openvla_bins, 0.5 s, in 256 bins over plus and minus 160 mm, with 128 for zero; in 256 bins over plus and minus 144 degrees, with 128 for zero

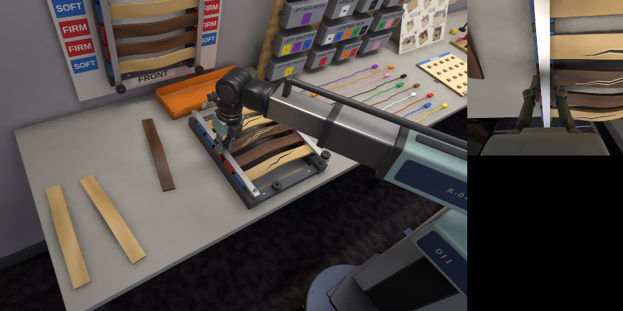R -31 -25 905, -14 62 77, 83 -35 44, 17. Base. Camera 1517, 14 -62 -77

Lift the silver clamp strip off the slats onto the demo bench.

130 116 113 128 128 128 0 128 128 128
